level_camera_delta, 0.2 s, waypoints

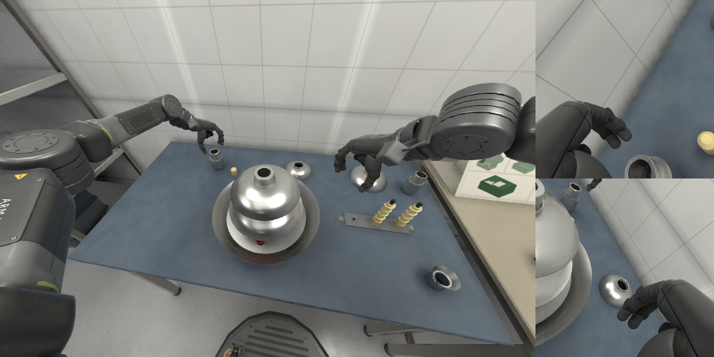R 194 318 294, -1 100 1, -42 -2 91, 57, tips 15 11 125, 24 83 125, 7 83 125, -10 40 66, -21 39 59. L -235 439 590, 0 100 0, -64 0 -77, 63, tips 15 -7 124, 24 -85 126, 6 -86 125, -10 -40 66, -21 -39 59. Base. Head 10 39. Camera 559, -2 73 68, 100 2 0

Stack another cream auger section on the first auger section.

R564525502499516499501t500500500i500501500m500500500r500501500l500501499 L500500500500500500499t500500500i500500500m500500500r500500500l500500500 B500500500
